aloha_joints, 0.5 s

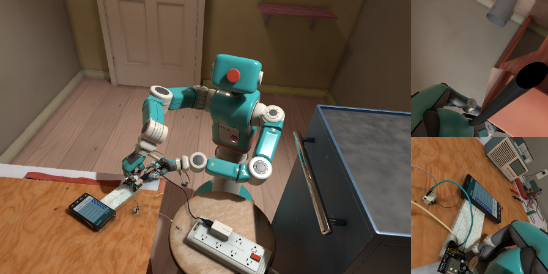R joints 127 23 -105 62 76 -80 69, 529 -148 795, 0 0 -100, 86 -52 0, 0, tips 14 29 54, 11 32 82, 4 29 49, -7 27 44, -14 26 39. L joints 83 12 -77 90 6 -22 -34, 475 -135 765, 95 -31 2, 31 95 10, 0, tips 9 -24 82, 15 -28 81, 4 -40 84, -7 -26 40, -14 -26 36. Torso joints 91. Camera 953 245 1426, -71 -29 -64, -43 90 6
[1.446, 0.205, -1.342, 1.575, 0.096, -0.386, -0.593, 0.00, 0.009, -0.024, 0.082, 0.015, -0.028, 0.081, 0.004, -0.040, 0.084, -0.007, -0.026, 0.040, -0.014, -0.026, 0.036, 2.220, 0.406, -1.838, 1.077, 1.329, -1.399, 1.210, 0.00, 0.014, 0.029, 0.054, 0.011, 0.032, 0.082, 0.004, 0.029, 0.049, -0.007, 0.027, 0.044, -0.014, 0.026, 0.039, 0.091]

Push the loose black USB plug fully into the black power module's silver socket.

[1.445, 0.204, -1.341, 1.572, 0.096, -0.384, -0.593, 0.00, 0.011, -0.033, 0.079, 0.015, -0.027, 0.080, 0.004, -0.033, 0.081, -0.007, -0.026, 0.041, -0.014, -0.026, 0.036, 2.167, 0.391, -1.846, 1.061, 1.301, -1.363, 1.240, 0.00, 0.014, 0.029, 0.054, 0.011, 0.032, 0.083, 0.004, 0.029, 0.049, -0.007, 0.027, 0.044, -0.015, 0.025, 0.040, 0.090]
